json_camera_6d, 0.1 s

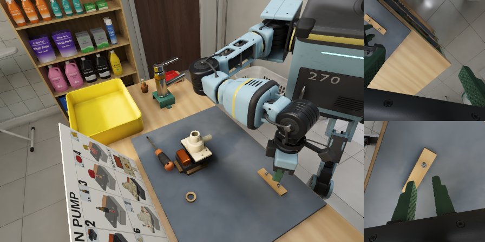R 277 150 617, 8 75 66, -35 64 -68, 24. L 450 -32 379, 8 75 66, 84 30 -45, 110. Base. Camera 620, -8 -75 -66
{"right": {"position": [0.277, 0.150, 0.617], "rotation": [0.932, 0.179, -0.316, -0.354, 0.638, -0.684], "gripper": 0.024}, "left": {"position": [0.450, -0.032, 0.379], "rotation": [0.539, -0.586, 0.605, 0.838, 0.304, -0.452], "gripper": 0.110}, "base": [0.000, 0.000, 0.000]}

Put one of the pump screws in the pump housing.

{"right": {"position": [0.295, 0.173, 0.627], "rotation": [0.932, 0.176, -0.317, -0.354, 0.635, -0.687], "gripper": 0.024}, "left": {"position": [0.450, -0.032, 0.379], "rotation": [0.539, -0.587, 0.604, 0.838, 0.305, -0.452], "gripper": 0.110}, "base": [0.000, 0.000, 0.000]}
